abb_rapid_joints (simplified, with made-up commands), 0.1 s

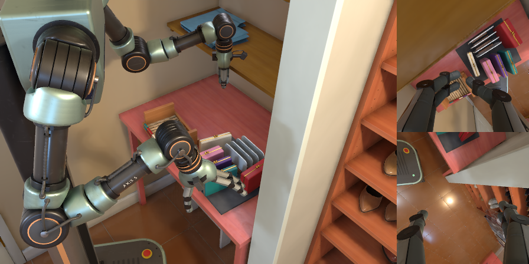R joints -23 18 142 12 -93 17, 361 -265 398, 41 0 -91, 91 -5 40, 126, tips 0 -75 146, 12 74 147, -12 74 147. L joints 18 12 91 10 -106 77, 516 319 341, 5 4 -100, -22 -97 -5, 9, tips 0 14 146, 12 -13 147, -12 -13 147. Torso joints 923. Base. Camera 212 -883 1185, 13 74 -66, 99 -17 0
T_ROB_R: MoveAbsJ [-23.0,18.1,141.7,12.3,-93.2,16.9], v10, fine, tool0;
T_ROB_R: g_MoveTo 126.1;
T_ROB_R: Set_thumb [0.0,-74.9,145.6];
T_ROB_R: Set_index [11.5,73.6,146.7];
T_ROB_R: Set_middle [-11.5,73.6,146.7];
T_ROB_L: MoveAbsJ [18.0,11.9,90.9,9.6,-106.0,76.7], v10, fine, tool0;
T_ROB_L: g_MoveTo 9.5;
T_ROB_L: Set_thumb [0.0,13.9,145.7];
T_ROB_L: Set_index [11.5,-12.7,146.5];
T_ROB_L: Set_middle [-11.5,-12.7,146.5];
Set_torso [923.4];
Set_base [0.0,0.0,0.0];

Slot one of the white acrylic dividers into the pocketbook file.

T_ROB_R: MoveAbsJ [-23.0,18.0,141.7,12.3,-93.2,16.8], v30, fine, tool0;
T_ROB_L: MoveAbsJ [18.0,12.0,91.0,9.7,-106.0,76.8], v30, fine, tool0;
T_ROB_L: g_MoveTo 9.8;
T_ROB_L: Set_thumb [0.0,13.5,145.0];
T_ROB_L: Set_index [11.5,-13.1,146.7];
T_ROB_L: Set_middle [-11.5,-13.1,146.7];
Set_base [3.7,-2.2,0.0];
